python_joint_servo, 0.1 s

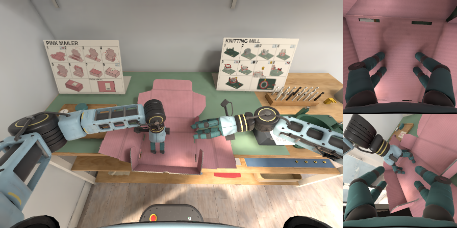R joints 47 74 -69 119 -42 40 -123, 396 -101 944, 8 92 -39, 64 -35 -68, 61, tips 18 -39 131, 19 39 131, -19 41 131, -19 -39 131. L joints 67 29 -88 105 -111 86 75, 401 55 817, 0 0 -100, 100 -2 0, 61, tips 19 39 131, 19 -38 131, -19 -39 131, -19 39 131. Torso joints 676. Base. Head 0 51. Camera 125 -1 1371, 63 0 -78, 0 -100 0
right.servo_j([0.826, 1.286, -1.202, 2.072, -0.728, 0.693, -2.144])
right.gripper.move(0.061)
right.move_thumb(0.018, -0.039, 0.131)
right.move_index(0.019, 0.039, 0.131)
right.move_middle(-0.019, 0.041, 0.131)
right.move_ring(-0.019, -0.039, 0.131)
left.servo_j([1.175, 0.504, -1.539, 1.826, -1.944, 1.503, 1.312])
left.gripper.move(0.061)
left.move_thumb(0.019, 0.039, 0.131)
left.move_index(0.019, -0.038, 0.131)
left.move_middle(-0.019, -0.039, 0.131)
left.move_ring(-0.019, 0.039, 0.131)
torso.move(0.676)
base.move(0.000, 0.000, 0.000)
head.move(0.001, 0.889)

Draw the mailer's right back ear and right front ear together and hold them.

right.servo_j([0.802, 1.058, -1.078, 1.701, -0.601, 0.938, -2.584])
right.gripper.move(0.062)
right.move_middle(-0.019, 0.040, 0.131)
right.move_ring(-0.019, -0.039, 0.132)
left.servo_j([1.159, 0.501, -1.552, 1.809, -1.962, 1.482, 1.306])
left.gripper.move(0.046)
left.move_thumb(0.019, 0.035, 0.131)
left.move_index(0.019, -0.034, 0.131)
left.move_middle(-0.019, -0.032, 0.131)
left.move_ring(-0.019, 0.036, 0.131)
torso.move(0.675)
